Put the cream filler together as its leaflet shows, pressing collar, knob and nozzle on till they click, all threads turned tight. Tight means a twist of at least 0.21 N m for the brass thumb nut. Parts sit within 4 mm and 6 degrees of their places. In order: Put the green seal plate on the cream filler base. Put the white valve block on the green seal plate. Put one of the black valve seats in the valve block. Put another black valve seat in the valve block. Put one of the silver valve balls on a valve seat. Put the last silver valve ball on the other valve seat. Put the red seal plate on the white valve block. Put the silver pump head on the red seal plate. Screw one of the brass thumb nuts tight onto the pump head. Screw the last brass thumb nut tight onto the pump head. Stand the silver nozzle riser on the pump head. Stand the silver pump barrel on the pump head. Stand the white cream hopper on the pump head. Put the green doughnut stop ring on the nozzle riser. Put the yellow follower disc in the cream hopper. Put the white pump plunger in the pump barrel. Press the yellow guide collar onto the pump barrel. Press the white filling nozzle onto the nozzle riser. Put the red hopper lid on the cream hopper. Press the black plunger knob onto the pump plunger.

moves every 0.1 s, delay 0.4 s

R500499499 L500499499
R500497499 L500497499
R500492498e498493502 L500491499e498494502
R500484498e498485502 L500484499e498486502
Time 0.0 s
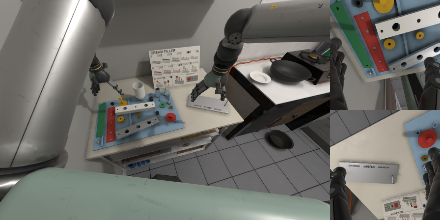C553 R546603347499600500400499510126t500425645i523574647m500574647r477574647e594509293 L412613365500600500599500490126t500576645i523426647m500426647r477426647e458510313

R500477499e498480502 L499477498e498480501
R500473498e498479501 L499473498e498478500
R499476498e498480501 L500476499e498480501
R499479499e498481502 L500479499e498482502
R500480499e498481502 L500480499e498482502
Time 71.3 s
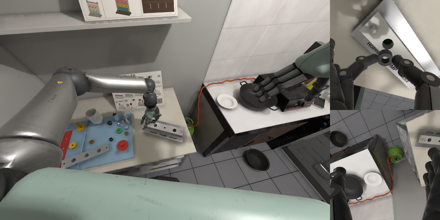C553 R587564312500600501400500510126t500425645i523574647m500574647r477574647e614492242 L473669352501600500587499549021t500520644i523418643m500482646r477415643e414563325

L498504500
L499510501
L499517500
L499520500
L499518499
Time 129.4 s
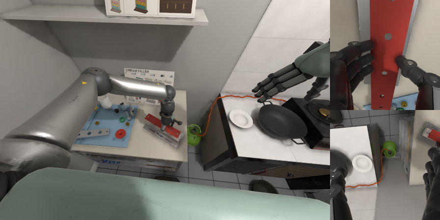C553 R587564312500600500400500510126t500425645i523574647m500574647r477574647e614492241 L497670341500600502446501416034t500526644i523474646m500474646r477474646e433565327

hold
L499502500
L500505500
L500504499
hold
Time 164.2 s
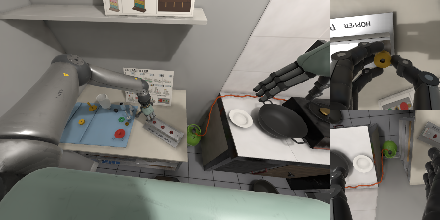C553 R586563312499600500400499510126t500425645i523574647m500574647r477574647e612492241 L461677363500600500435500576024t500518644i523489644m500476647r477491644e417554326

L500500499500554500500e501506500
L500499498500555500500e501505501
L500499498500555500500e502502499
L500500498500556499500e503500500
L499499497500555499500e500501500
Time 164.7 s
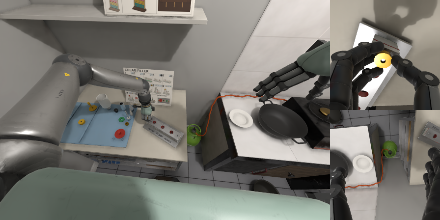C553 R586563312499600500400499510126t500425645i523574647m500574647r477574647e612491241 L462676364500600500533500595024t500518644i523489644m500477647r477491644e418554327

L499499497501554500500e501501501
L499500497501555500500e501502501
L499499497500555499500e496506499
L498499497500554499500e497505501
L498500497500546500500t500492498m500512497
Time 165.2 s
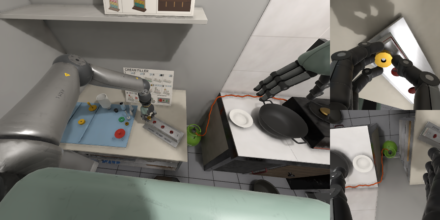C553 R586563312499600500400499510126t500425645i523574647m500574647r477574647e612492241 L463676363500600500598500519024t500519645i523489644m500478647r477491644e418554327

L499499498500527500500t500499500m500502500
L499499498500502500500t500501500i500499500m500499500r500499500
L499499499500471500500
L499500500500449500500t500501499i500498500m500500499r500498500
L499500501500443500500i500498500m500499499r500498500
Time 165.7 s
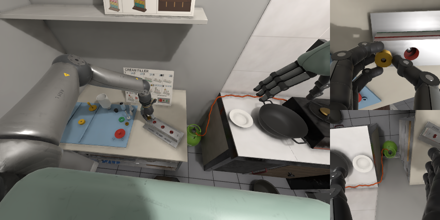C553 R586563312499600500400499510126t500425645i523574647m500574647r477574647e613491241 L463676362500600500574500433025t500520645i523489644m500477647r477491644e418554326

L499499502500442500500t500504499i500495500m500496499r500495500
L499499501500441500500t500508500i500489502m500493500r500487502
L498499500501441500500t500508500i500488502m500496500r500487502
L499499500501442500500t500505500i500490502m500499500r500489502
L498499500500442500500t500502500m500502500
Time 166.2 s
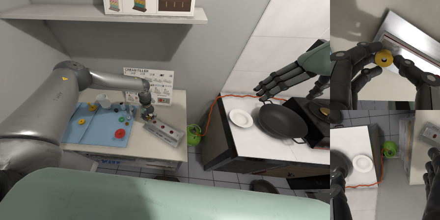C553 R586563312499600500400499510126t500425645i523574647m500574647r477574647e613492241 L463676363500600500600500498029t500522645i523487644m500475647r477489644e416559326

L498499500500442500500i500497501
L498499499500442500500
L498499499500441500500r500499500
L498499498500441500500e500511498
L499499498500442500500
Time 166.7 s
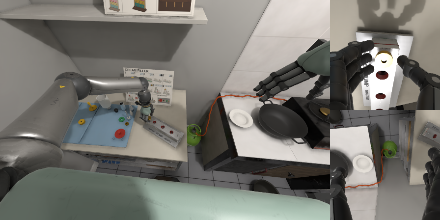C553 R586563312499600500400499510126t500425645i523574647m500574647r477574647e613491241 L462676364500600500545500589040t500529645i523474646m500472646r477475646e411568324

L499499498500442500500
L499499498500441501500
L499499498500442501500
L499499498500444500500
L499499498500443500500e501503499
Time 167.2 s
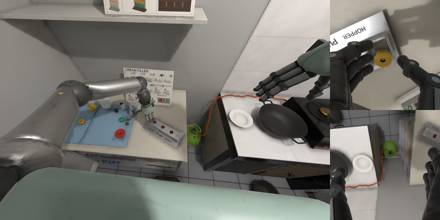C553 R586563312499600500400499510126t500425645i523574647m500574647r477574647e613492241 L461676363500600500440500580039t500529645i523473647m500473646r477474646e408575321

L500499498500444500500e502499501
L501499499501444500500e502497502
L500500497500443500500e502499501
L500498498500443500500e502499501
L500499499500442500500e502499501
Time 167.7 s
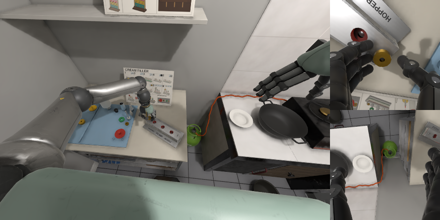C553 R587563312499600500400499510126t500425645i523574647m500574647r477574647e613492241 L461676363500600500402500483039t500529645i523473647m500473646r477474646e408580319

L500499499500441500500t500499500i500502500m500502500r500501500e503500501
L500499499500441500500t500496500i500505500m500505500r500504500
L500499499501448500500
L500500499500468500500t500496500i500505500m500505500r500504500
L499499499500490500500t500496500i500504500m500505500r500504500
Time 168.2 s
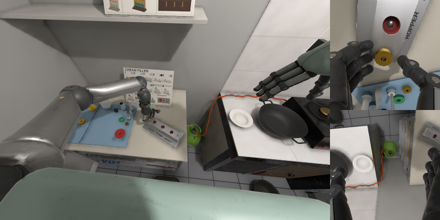C553 R586562312499600500400499510126t500425645i523574647m500574647r477574647e613491241 L462676362500600499471499404039t500529645i523473647m500473646r477474646e408579320

Lt500496500i500503500
Lt500496501m500499500r500503501
L500499499500506500500t500497499i500502499m500503499r500501500e502493503
L499499499500528500500t500489496i500506498m500508497r500504498e502484506
L499499499500549500500t500482492i500509497m500513496r500508497
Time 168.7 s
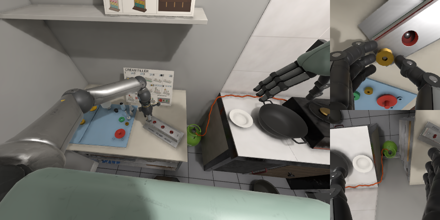C553 R586563312499600500400499510126t500425645i523574647m500574647r477574647e613492241 L462676363500600500531500405028t500524644i523480647m500478647r477479646e408582319

L499499499500558500500t500484494
L499499499500558499500i500506499m500514497r500505499e503486505
L499499500500559499500t500487496i500503500m500515496
L499499500500557500500t500489496i500501500
L500500499500557500500t500492498i500499501m500513497r500499501
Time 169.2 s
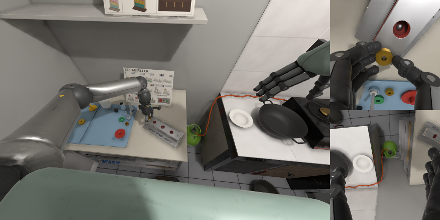C553 R586563312499600500400499510126t500425645i523574647m500574647r477574647e613491241 L462676362500600500491500400025t500520644i523486645m500478647r477484645e408577320

L500500499500558500500t500495499i500497501m500511498r500497502
L500499499500558500500t500497500m500510498r500496502
L499500498500557500500t500498499i500496501m500509498
L499500498500558500500t500499499m500508498r500497500
L499500498500560501500i500497501m500507498r500497500e509485504
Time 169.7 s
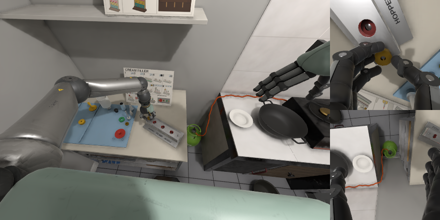C553 R586563312499600500400499510126t500425645i523574647m500574647r477574647e613492241 L461676363500600500404500473025t500519644i523490644m500477647r477488644e409571322

L498500498500559501500t500499500
L498500499500558500500t500496499m500508498r500500501
L498500499500558500500t500492498i500502500m500509498r500502500e511485504
L497500499500559500500
L498500499500559500500
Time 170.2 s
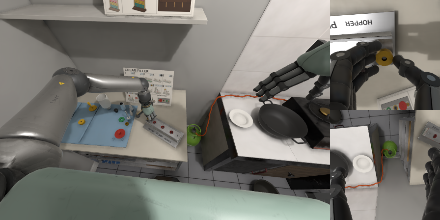C553 R586563312499600500400499510126t500425645i523574647m500574647r477574647e613492241 L462676363500600501433500574026t500522645i523486646m500478647r477483646e412564324

L498500499500558500500t500494498m500508498
L497500499500558500500t500496499i500499500m500507498r500499500
L497500499500557500500t500498499i500498500e508494502
L497500499501556500500m500506498r500498500e502500500
L498500499501555500500e502500501
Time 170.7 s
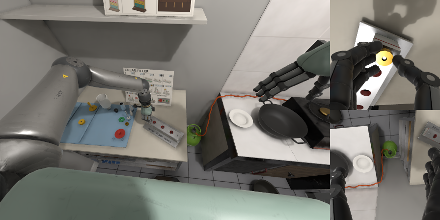C553 R586563312499600500400499510126t500425645i523574647m500574647r477574647e613492241 L462676363501600500536500593025t500521645i523487646m500478647r477484646e417556326

L498500499500556500500t500495499m500507498r500501500e504500501
L499500499500556500500t500491497i500502499m500508498r500502499e502502501
L499500499500555500500t500489497i500503499m500509498r500503499e497508500
Re497500502 L499499499500554500500t500490497m500508498e495508499
L498500499500540499500t500497499i500500501m500504499r500500501
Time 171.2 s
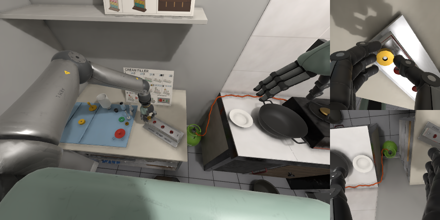C553 R586563312499600500400499510126t500425645i523574647m500574647r477574647e612491241 L462676363500600500597500523026t500523645i523486646m500479647r477483646e419552327

L498500499500519499500t500502501i500498501m500501500r500498501
L499500500500489500500t500502500i500497500m500500499
L500500500500460500500t500502500i500497500m500499500r500498500
L500500500500445500500r500498500
L499499499500442500500t500502500i500497500m500498500r500497500
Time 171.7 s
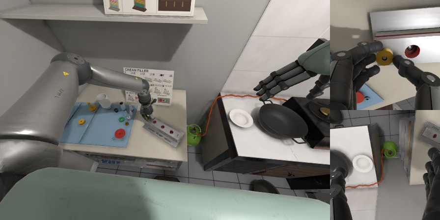C553 R586562312499600500400499510126t500425645i523574647m500574647r477574647e612491241 L462676363500600500573500432026t500522645i523487645m500478647r477485646e418553327

L499499499500442500500t500506500i500493500m500495500r500492500
L499499500500441500500i500490501r500492501
L500500500500442500500t500503500r500493501
L499500500500441501500i500495501
L499499499500441501500i500497500m500500499r500498500
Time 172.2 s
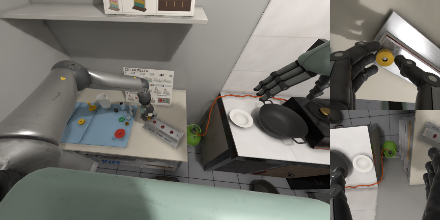C553 R586562312499600500400499510126t500425645i523574647m500574647r477574647e612491241 L462676363500600500600500507031t500525645i523483645m500477647r477481646e414559326

L499499499500441500500
L499500499501441500500i500499500
L498500499501442500500e500511498
L499499499500441500500
L499499499500441500500
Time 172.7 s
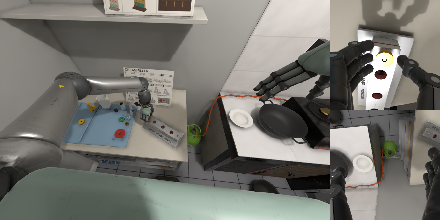C553 R586562312499600500400499510126t500425645i523574647m500574647r477574647e612491241 L462676363500600500537500593038t500529645i523474646m500473647r477473647e411567324

L499500498500441500500
L499499498500442500500
L499499498500442500500
L499500499500441500500
L499500499500441500500e502502500
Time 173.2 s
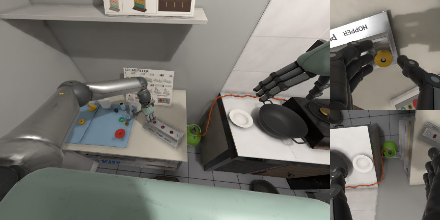C553 R586563312499600500400499510126t500425645i523574647m500574647r477574647e612491241 L461676363500600500432500574038t500529645i523473646m500473646r477473647e409575321

L500499498500441500500
L500498498500441500500e502499501
L499500497500441500500e502499501
L500499499501441500500e501498501
L500499498500442500500t500499500r500501500e503498502
